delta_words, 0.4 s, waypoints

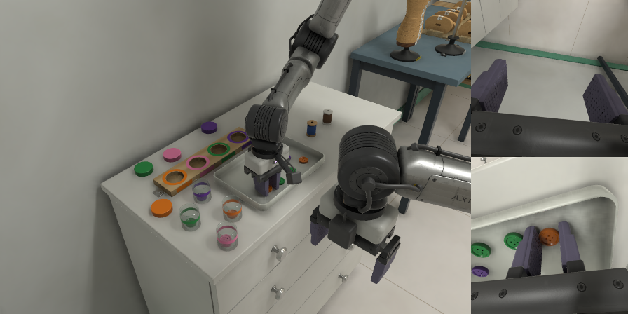R 45 599 670, 0 100 0, -76 0 -65, 24. L 152 476 375, 0 100 0, 72 0 -69, 94. Base. Camera 618, -3 61 79, 100 5 0

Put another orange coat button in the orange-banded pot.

R left 7 up 39 near 7 tipaway 0 close 2 B500500500
